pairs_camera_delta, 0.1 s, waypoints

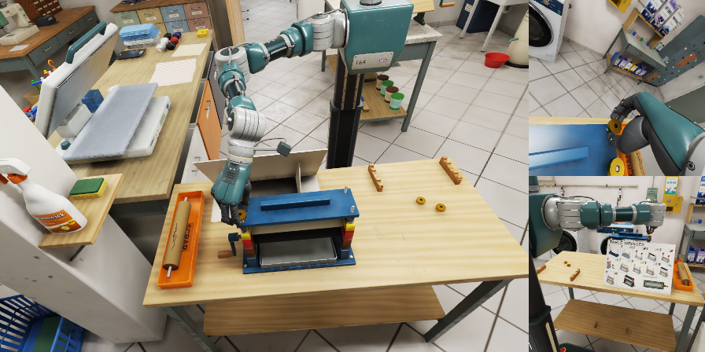R -59 95 676, 8 72 69, -46 64 -61, 24, tips 14 27 124, 24 66 126, 6 66 125, -10 42 59, -21 41 54. Base. Camera 1630, -10 -70 -71

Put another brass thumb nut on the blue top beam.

position x=+1 y=+7 z=+7 grip=-15 thumb thumb_x=+0 thumb_y=+5 thumb_z=-1 index index_x=+0 index_y=-3 index_z=-1 middle middle_x=+0 middle_y=-1 middle_z=+0 ring ring_x=+0 ring_y=+0 ring_z=+0 little little_x=+0 little_y=+0 little_z=+0 | base forward=+0 left=+0 turn_left=+0.0
